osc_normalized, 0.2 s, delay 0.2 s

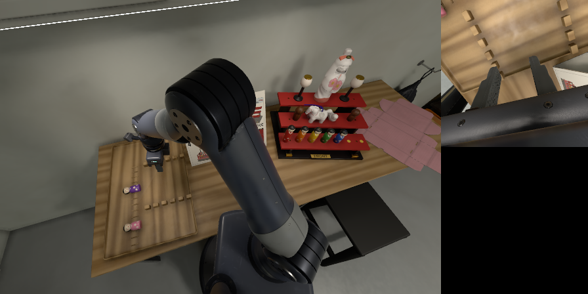R 308 428 207, -7 10 -99, 97 23 -4, 42. Base. Head 6 57. Camera 10 162 825, 54 6 -84, 10 -99 0

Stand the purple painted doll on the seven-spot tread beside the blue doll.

[-0.076, 0.268, -0.085, -0.043, -0.028, 0.056, 0.23, 0.000, 0.000, 0.000, 0.000, 0.000]
